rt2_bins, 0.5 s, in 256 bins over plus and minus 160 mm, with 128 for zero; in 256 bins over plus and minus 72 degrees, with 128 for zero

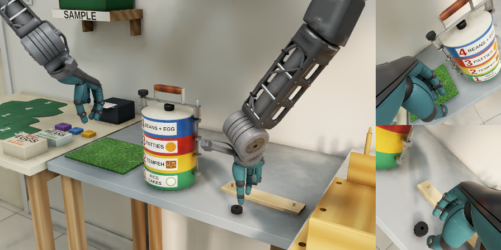R -1 -253 815, 0 0 -100, 97 26 0, 36, tips 15 21 124, 24 72 126, 7 73 125, -10 41 66. L -99 139 972, 0 0 -100, -100 0 0, 16, tips 15 -31 124, 24 -62 125, 6 -62 125, -10 -40 66. Base. Camera -814 -603 1294, 80 50 -33, 53 -85 0

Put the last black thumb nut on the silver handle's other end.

0 127 135 100 128 128 128 152 128 128 128 128 128 128 128 128 128 128 128 128 128 128 128 128 128 128 213 128 128 128 128 128 128 128 128 128 128 128 128 128 128 128
